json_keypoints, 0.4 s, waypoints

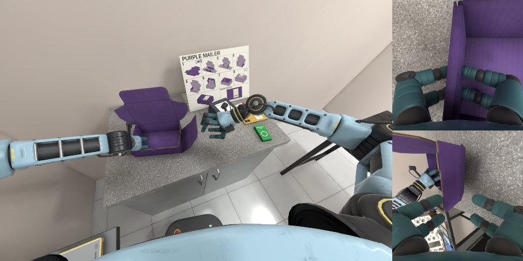R 452 -102 126, 8 79 -60, -6 -60 -80, 41, tips 19 -29 113, 19 29 113, -19 28 113, -19 -29 113. L 514 219 9, 52 6 -85, -3 -100 -9, 4, tips 19 11 106, 19 -9 109, -19 -8 108, -19 11 103. Base. Camera 128 -13 565, 60 -10 -79, -16 -99 0
{"right": {"points": [442.0, -196.8, 198.5, 453.3, -83.3, 150.3, 449.7, -120.0, 101.7], "thumb": [18.5, -28.7, 112.9], "index": [18.6, 28.5, 112.7], "middle": [-18.6, 28.4, 112.6], "ring": [-18.6, -29.1, 113.2]}, "left": {"points": [452.2, 211.1, 111.9, 513.7, 207.0, 8.3, 514.4, 230.8, 10.5], "thumb": [18.6, 11.0, 106.4], "index": [18.6, -9.2, 108.6], "middle": [-18.6, -8.4, 108.3], "ring": [-18.6, 11.4, 102.5]}, "base": [0.0, 0.0, 0.000]}

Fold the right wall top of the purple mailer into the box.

{"right": {"points": [442.0, -196.8, 198.4, 453.3, -83.4, 150.0, 449.8, -119.8, 101.7], "thumb": [18.4, -28.4, 113.0], "index": [18.6, 28.8, 112.7], "middle": [-18.6, 28.7, 112.5], "ring": [-18.6, -28.4, 112.5]}, "left": {"points": [452.0, 211.2, 111.3, 513.6, 202.8, 7.4, 514.4, 234.9, 10.3], "thumb": [18.6, 15.0, 105.4], "index": [18.6, -13.2, 107.6], "middle": [-18.6, -12.4, 107.3], "ring": [-18.6, 13.1, 102.4]}, "base": [-0.1, 0.0, 0.000]}
